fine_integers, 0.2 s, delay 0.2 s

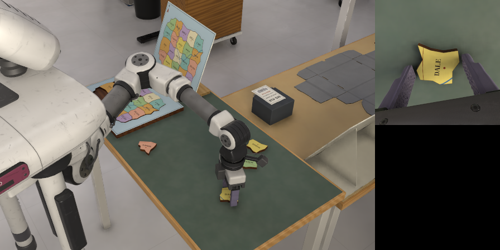R 572 -281 18, 0 0 -100, -61 -79 -1, 67. Base. Camera -172 -760 973, 59 51 -62, 65 -76 -1
57215,-28073,1798,-29673,10147,-18,6727,0,0,0

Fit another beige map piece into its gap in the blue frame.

57211,-28052,1806,-29670,10146,-11,4927,-10,6,0
